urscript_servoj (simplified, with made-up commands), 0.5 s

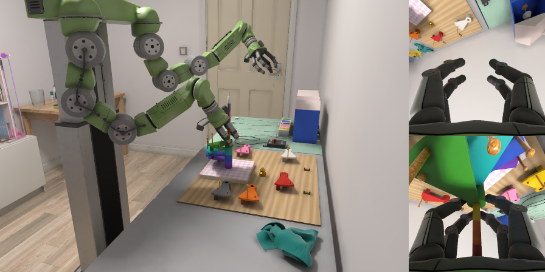R joints -34 -15 52 85 36 -107 -58, 493 91 927, 44 33 -84, -59 80 0, 29, tips 18 -23 146, 18 22 146, -18 8 147, -18 -7 147. L joints 46 24 75 29 98 -137 -92, 578 465 1171, 61 -36 -71, 50 87 0, 43, tips 18 30 147, 18 -29 146, -18 -30 147, -18 30 146. Torso joints 698. Base. Camera 762 -994 1310, -32 89 -31, 94 33 -1
right: servoj([-0.5970, -0.2666, 0.9113, 1.4782, 0.6219, -1.8736, -1.0054])
right: rq_move(196)
right: set_thumb([0.018, -0.023, 0.146])
right: set_index([0.018, 0.022, 0.146])
right: set_middle([-0.018, 0.008, 0.147])
right: set_ring([-0.018, -0.007, 0.147])
left: servoj([0.8048, 0.4204, 1.3066, 0.5034, 1.7068, -2.3886, -1.6009])
left: rq_move(168)
left: set_thumb([0.018, 0.030, 0.147])
left: set_index([0.018, -0.029, 0.146])
left: set_middle([-0.018, -0.030, 0.147])
left: set_ring([-0.018, 0.030, 0.146])
set_torso([0.698])
set_base([0.000, 0.000, 0.0000])

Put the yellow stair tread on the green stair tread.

right: rq_move(159)
right: set_thumb([0.018, -0.032, 0.147])
right: set_index([0.018, 0.030, 0.147])
right: set_middle([-0.018, 0.030, 0.147])
right: set_ring([-0.018, -0.029, 0.147])
left: servoj([0.8049, 0.4198, 1.3075, 0.5035, 1.7072, -2.3889, -1.6006])
left: set_index([0.018, -0.029, 0.147])
left: set_ring([-0.018, 0.030, 0.147])
set_base([0.000, 0.000, -0.0005])
